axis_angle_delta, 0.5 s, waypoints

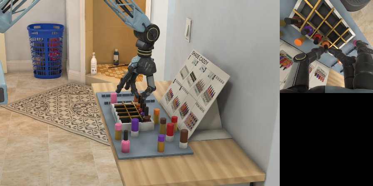R 722 -67 110, -4 6 -100, -52 85 7, 10, tips 0 -18 175, 30 99 175, 0 15 178, -30 99 175. Camera 105 -1649 738, 34 88 -34, 94 -35 4

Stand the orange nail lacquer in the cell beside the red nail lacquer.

position: 0.0 0.0 -0.5; rotation: -0.23 -0.97 0.06 0.1; gripper: 0.0; thumb: 0.0 1.0 -0.4; index: 0.0 0.0 0.0; middle: 0.0 -1.6 -0.7; ring: 0.0 0.0 0.0
